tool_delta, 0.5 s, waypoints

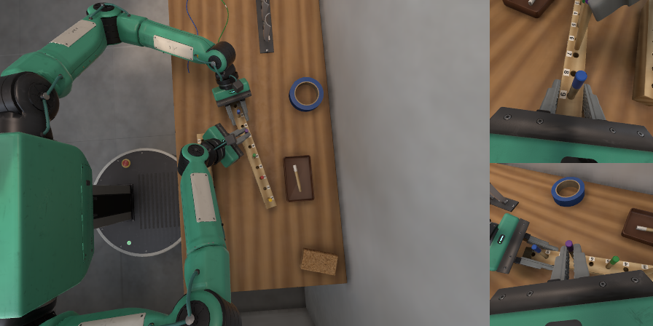R -4 861 160, 60 65 46, 61 0 -79, 8. L -18 951 227, 25 65 -72, -94 0 -33, 35. Camera 977, 0 100 8, 100 0 0

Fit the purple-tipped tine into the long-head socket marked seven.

R491498508500500501492 L499500500500499500490
